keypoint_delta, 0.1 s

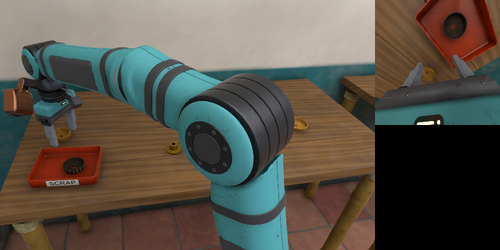R -335 509 659, 0 100 -1, -30 0 -95, 73. Camera 1416, 3 57 82, 100 -5 0

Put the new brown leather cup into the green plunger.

R469512552499499501500500501
